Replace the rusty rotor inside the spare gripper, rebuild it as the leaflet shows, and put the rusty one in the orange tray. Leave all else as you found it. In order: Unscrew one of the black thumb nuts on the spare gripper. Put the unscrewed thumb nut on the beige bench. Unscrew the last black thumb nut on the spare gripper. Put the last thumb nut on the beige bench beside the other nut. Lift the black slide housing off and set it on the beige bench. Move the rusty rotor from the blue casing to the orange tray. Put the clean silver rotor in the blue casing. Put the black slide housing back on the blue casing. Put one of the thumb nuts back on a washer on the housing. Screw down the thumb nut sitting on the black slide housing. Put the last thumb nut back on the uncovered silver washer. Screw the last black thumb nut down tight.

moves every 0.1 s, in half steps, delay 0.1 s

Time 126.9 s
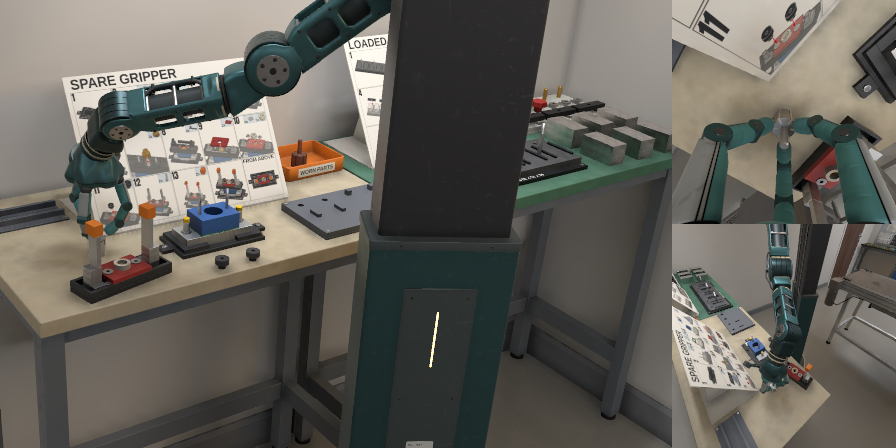C525 R411695641500600500575500434025t500477651i518511651m483510650e485612633

hold
Rt500501501i499500501m501500501
Rt500504500i496498500
Rm504498500
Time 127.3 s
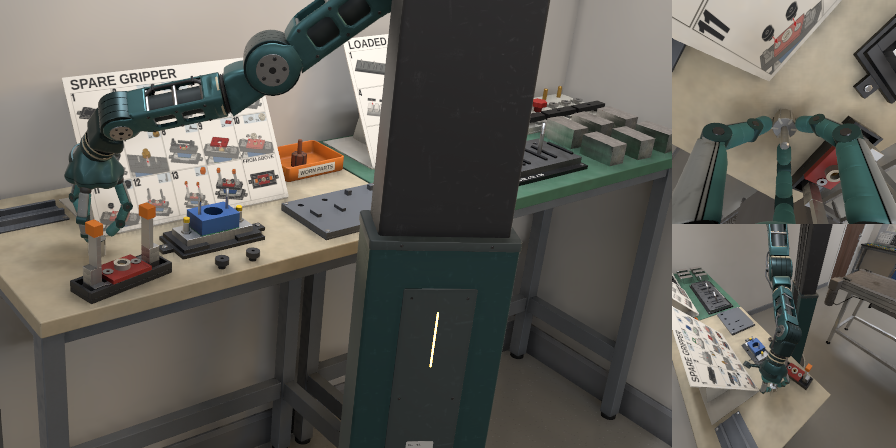C525 R411695641500600500575500434031t500476652i521512653m480512652e485611633

Rt500505500i496497500m504498500
Rt500504500i496498500m504498500
R501500498t500504500i496498500m504498500
Rt500505500i496497500m504498500
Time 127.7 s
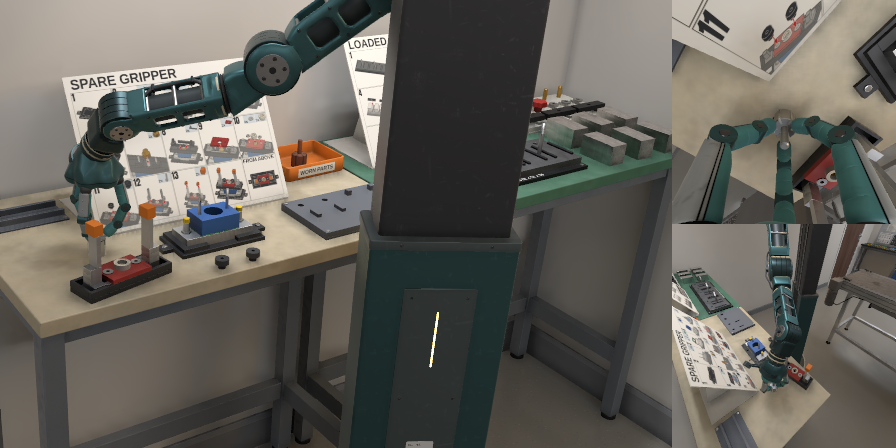C525 R411695641500600500575500434020t500482652i516509652m484509652e485611633

Ri496498500m504498500
Rt500504500i496497500m504498500
Rt500504500i495497500m504497500
Rt500504500m504497500
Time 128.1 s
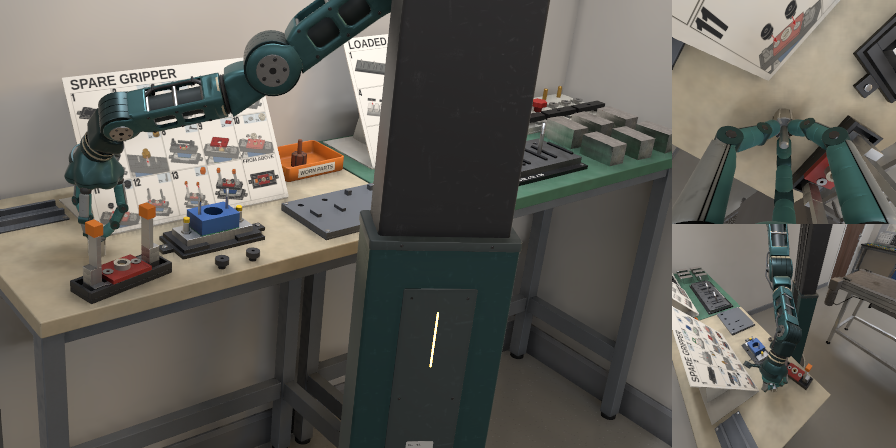C525 R411695641500600500575500434011t500486652i512507653m488507653e485611633

Rt500504500i499500500m501500500
Rt500503498i495497497m505497497
Rt500509495i487492492m513493492
Rt500514491i480488486m520489486
